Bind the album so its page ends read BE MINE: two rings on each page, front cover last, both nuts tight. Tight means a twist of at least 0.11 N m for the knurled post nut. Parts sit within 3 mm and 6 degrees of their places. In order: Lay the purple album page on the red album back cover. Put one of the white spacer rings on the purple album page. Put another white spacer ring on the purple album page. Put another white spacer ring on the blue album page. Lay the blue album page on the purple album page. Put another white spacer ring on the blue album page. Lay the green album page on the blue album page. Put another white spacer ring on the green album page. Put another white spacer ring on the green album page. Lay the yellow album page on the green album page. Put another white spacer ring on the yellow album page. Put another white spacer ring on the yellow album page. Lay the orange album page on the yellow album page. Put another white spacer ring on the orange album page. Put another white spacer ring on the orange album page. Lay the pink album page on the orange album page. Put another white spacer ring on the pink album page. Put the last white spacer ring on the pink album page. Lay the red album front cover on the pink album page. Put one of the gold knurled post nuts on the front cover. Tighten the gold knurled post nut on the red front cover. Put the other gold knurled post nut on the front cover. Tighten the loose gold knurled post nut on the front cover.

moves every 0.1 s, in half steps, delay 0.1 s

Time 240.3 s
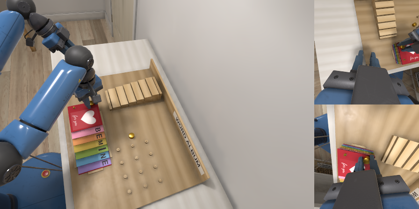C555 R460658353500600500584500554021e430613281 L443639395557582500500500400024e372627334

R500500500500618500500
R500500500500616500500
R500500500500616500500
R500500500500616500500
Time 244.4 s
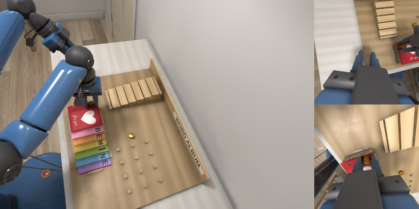C555 R460658353500600500591500540028e430613281 L443639395557582500500500400024e372627334

R500500500501384498500
R500498500500384500500
R500498500500384500500
R500500500500384500500
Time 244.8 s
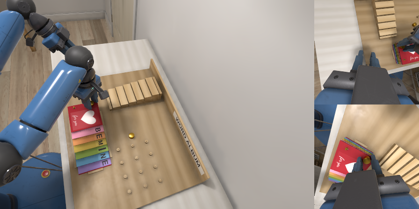C555 R461658353500600500525500597028e430613280 L443639395557582500500500400024e372627334

R498500499500384500500
R500498500500384500500
R500500500501384498500
R500500500501392498472
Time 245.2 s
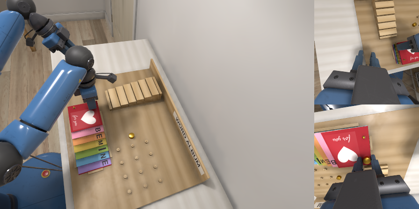C555 R461658353500600500440500580028e430613280 L443639395557582500500500400024e372627334

R498500499500434500500
R500498500500478500500
hold
R500500500500500500500
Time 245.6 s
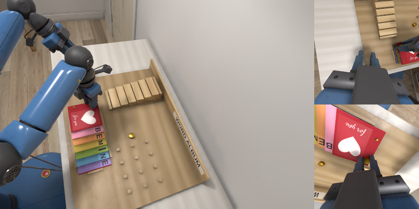C555 R460658353500600500419500559021e430613280 L443639395557582500500500400024e372627334

hold
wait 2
R500500500500550500500
R500500500500598500500
R500500500500612500500
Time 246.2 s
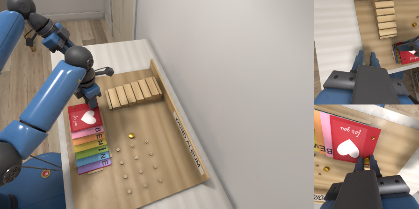C555 R460658353500600500446500584021e430613280 L443639395557582500500500400024e372627334

R500500500500614500500
R500500500500616500500
R500500500500616500500
R500500500502614501500
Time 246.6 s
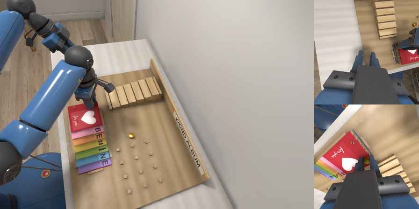C555 R460658353500600500531500595021e430613281 L443639395557582500500500400024e372627334

R500500500502614501500
R500500500500614500500
R500500500500614500500
R500500500500616500500
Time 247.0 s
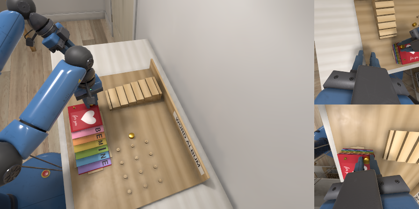C555 R460658353500600500593500536021e430613281 L443639395557582500500500400024e372627334

R500500500500616500500
R500500500500614500500
R500500500502614501500
R500500500502616501500
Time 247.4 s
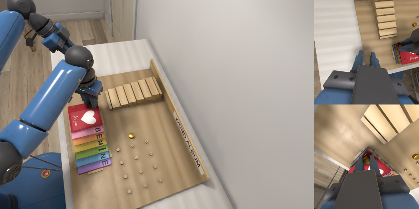C555 R460658353500600500587500451021e430613281 L443639395557582500500500400024e372627334

R500500500500614500500
R500500500500614500500
R500500500500616500500
R500500500502614501500
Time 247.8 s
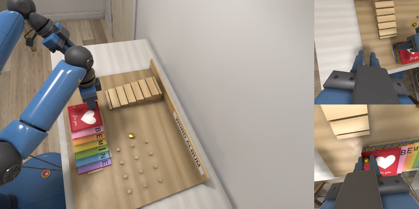C555 R460658353500600500517500401021e430613281 L443639395557582500500500400024e372627334

R500500500502614501500
R500500500500616500500
R500500500500616500500
R500500500502616501500
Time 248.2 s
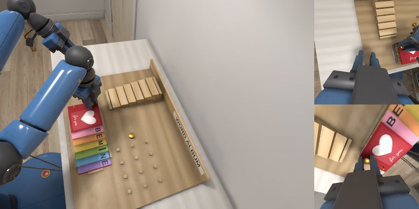C555 R460658353500600500435500424021e430613281 L443639395557582500500500400024e372627334

R500500500502608501500
R500500500500568500500
hold
R500500500500504500500
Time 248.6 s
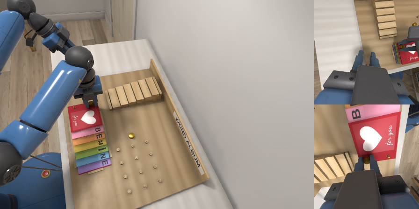C555 R460658353500600500406500466021e430613280 L443639395557582500500500400024e372627334

hold
hold
R500500500500530500500
R500500500500554500500
R500500500500538500500
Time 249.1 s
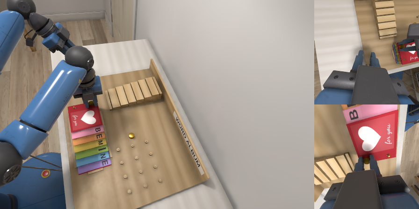C555 R460658353500600500402500481021e430613281 L443639395557582500500500400024e372627334

hold
hold
R500500500500502500500
R500500500500514500500
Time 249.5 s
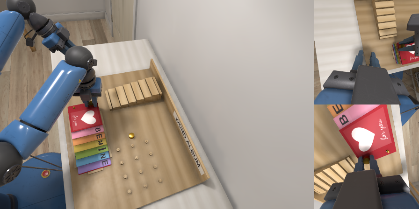C555 R460658353500600500400500491021e430613281 L443639395557582500500500400024e372627334

R500500500500542500500
R500500500500550500500
R500500500500528500500
hold
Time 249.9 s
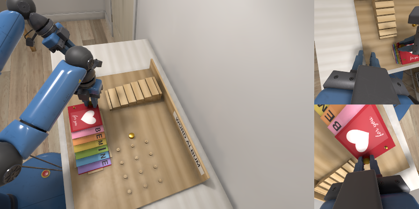C555 R460658353500600500401500517021e430613281 L443639395557582500500500400024e372627334

hold
hold
R500500500500500500510
R500500500500500500507
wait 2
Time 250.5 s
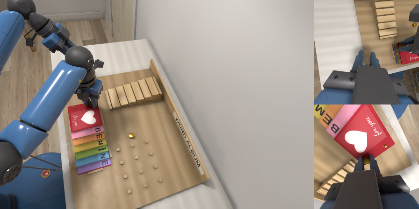C555 R460658353500600500402500518028e430613281 L443639395557582500500500400024e372627334

hold
hold
hold
hold
R499498497500452500500
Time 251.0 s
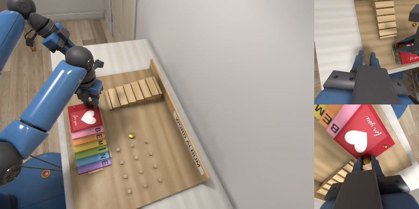C555 R460658353500600500402500518028e430613281 L443639395557582500500500400024e372627334

R501498498500404500500
R500500500500390500500
R500500500500388500500
R500498500500386500500
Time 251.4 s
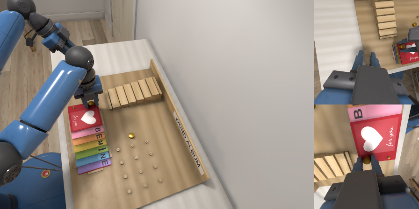C555 R460658353500600500418500442028e430613281 L443639395557582500500500400024e372627334

R500498500500388500500
R500500500500388500500
R500500500500388500500
R500500500500388500500
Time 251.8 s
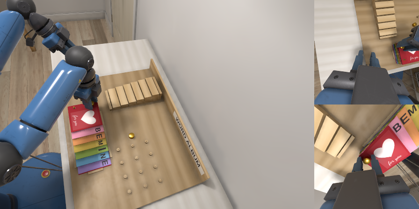C555 R461658353500600500491500400028e430613281 L443639395557582500500500400024e372627334

R500498500500388500500
R500498500500388500500
R500500500500396500472
R498500499500436500500
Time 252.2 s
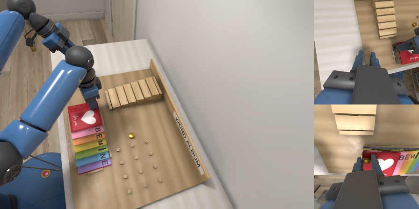C555 R461658353500600500568500427028e430613281 L443639395557582500500500400024e372627334

R498500499500478500500
hold
hold
hold
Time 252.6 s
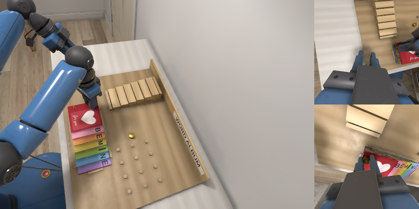C555 R460658353500600500575500434021e430613281 L443639395557582500500500400024e372627334

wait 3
R500500500500546500500
R500500500500592500500
R500500500500608500500
R500500500500610500500
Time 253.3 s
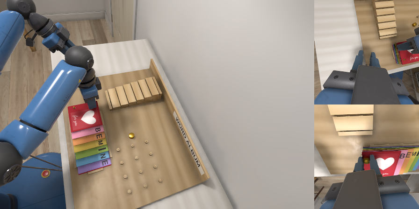C555 R460658353500600500530500405021e430613281 L443639395557582500500500400024e372627334

R500500500500610500500
R500500500500608500500
R500498500500608500500
R501498498500610500500
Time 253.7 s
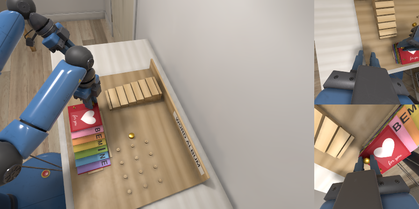C555 R460658353500600500450500414021e430613281 L443639395557582500500500400024e372627334

R501500498500610500500
R500500500500602500500
R500500500500564500500
hold
